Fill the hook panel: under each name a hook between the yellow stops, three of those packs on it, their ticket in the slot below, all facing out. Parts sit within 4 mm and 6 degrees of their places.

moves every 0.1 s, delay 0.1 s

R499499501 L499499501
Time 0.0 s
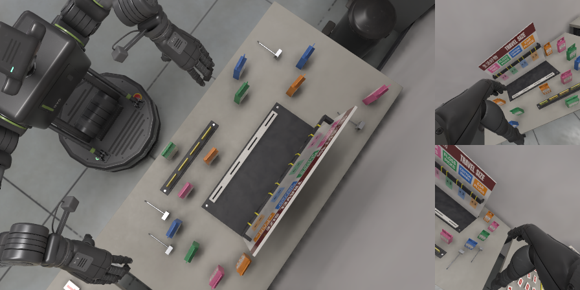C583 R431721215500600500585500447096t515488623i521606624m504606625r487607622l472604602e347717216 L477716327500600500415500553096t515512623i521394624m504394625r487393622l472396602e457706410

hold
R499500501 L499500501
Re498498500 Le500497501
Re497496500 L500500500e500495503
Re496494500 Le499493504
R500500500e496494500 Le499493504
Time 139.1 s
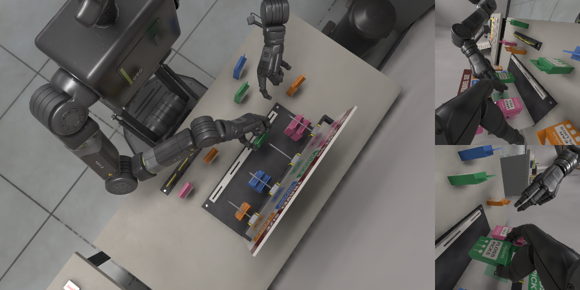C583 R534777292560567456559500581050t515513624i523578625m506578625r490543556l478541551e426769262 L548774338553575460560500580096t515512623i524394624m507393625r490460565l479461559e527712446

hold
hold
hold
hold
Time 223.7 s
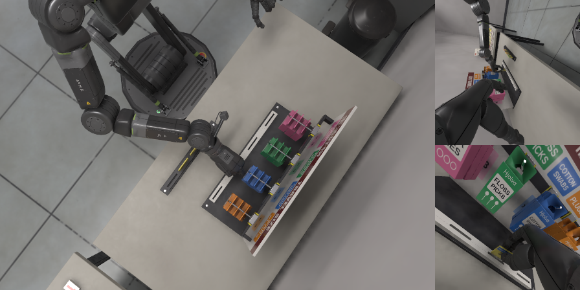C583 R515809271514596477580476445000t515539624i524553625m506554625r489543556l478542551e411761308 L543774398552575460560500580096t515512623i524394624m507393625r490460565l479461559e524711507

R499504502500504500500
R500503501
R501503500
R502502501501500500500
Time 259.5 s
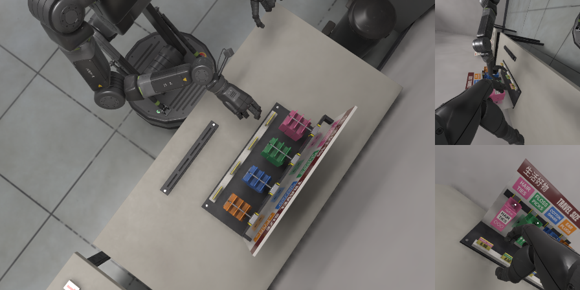C583 R526795319534591476573458446060t515509624i523584626m507584625r490540566l479539559e413773330 L543774398552575460560500580096t515512623i524394624m507393625r490460565l479461559e524711507

hold
hold
hold
hold
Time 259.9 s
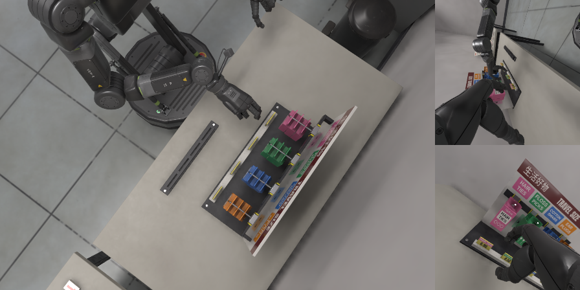C583 R526795319534591476573458446060t515509624i523584626m507584625r490540566l479539559e413773330 L543774398552575460560500580096t515512623i524394624m507393625r490460565l479461559e524711507

hold
hold
hold
hold
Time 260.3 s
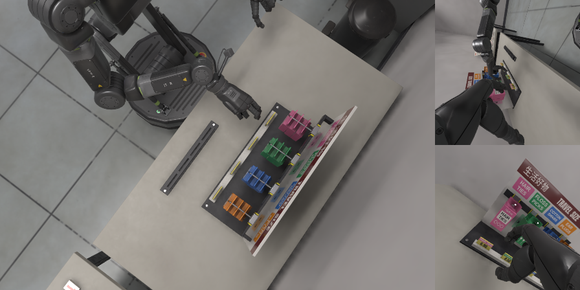C583 R526795319534591476573458446060t515509624i523584626m507584625r490540566l479539559e414773330 L543774398552575460560500580096t515512623i524394624m507393625r490460565l479461559e524711507

done
